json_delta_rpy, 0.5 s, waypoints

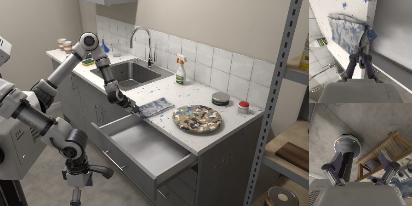R 470 -284 1059, 0 0 -100, 0 -100 0, 96. L 535 480 934, 50 51 -70, -49 -50 -71, 5. Camera 754 -840 1727, -8 87 -48, 100 9 -1

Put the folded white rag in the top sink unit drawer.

{"right": {"position": {"x": 0.4, "y": 0.1, "z": -0.2}}, "left": {"position": {"x": 0.8, "y": 0.7, "z": 21.2}, "rotation": {"roll": -3.6, "pitch": 4.0, "yaw": -0.1}, "grip": 0.00}}
